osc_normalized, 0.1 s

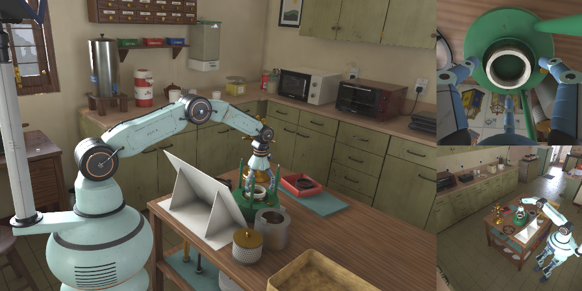R 202 -637 131, -1 1 -100, -100 -9 1, 113, tips 0 -65 146, 56 32 147, -56 32 147. Base. Camera -1019 -162 846, 90 -21 -38, -21 -98 5

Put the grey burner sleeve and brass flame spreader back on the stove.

[0.001, -0.002, 0.144, 0.000, 0.000, 0.000, -0.71, 0.000, 0.000, 0.000, 0.000, 0.000, 0.000, 0.000, 0.000, 0.000, 0.000, 0.000, 0.000]
